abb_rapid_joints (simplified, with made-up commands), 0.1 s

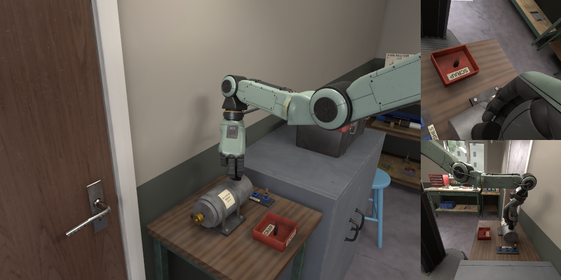R joints -6 50 42 13 -103 -130, 711 86 156, 25 -23 -94, -70 63 -34, 31, tips 19 31 148, 30 80 149, 8 82 149, -13 48 74. Torso joints 812. Camera -17 660 673, 77 -49 -41, -54 -84 1
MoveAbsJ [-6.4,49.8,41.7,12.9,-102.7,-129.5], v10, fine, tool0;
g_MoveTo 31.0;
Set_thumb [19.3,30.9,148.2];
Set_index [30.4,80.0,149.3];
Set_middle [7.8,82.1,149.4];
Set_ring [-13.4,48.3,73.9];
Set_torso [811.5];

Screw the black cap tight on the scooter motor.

MoveAbsJ [-5.4,47.4,46.4,16.1,-99.6,-110.0], v200, fine, tool0;
g_MoveTo 16.3;
Set_thumb [21.9,55.9,140.8];
Set_index [29.4,69.0,146.3];
Set_middle [7.8,68.5,144.9];
Set_ring [-13.4,49.4,70.9];
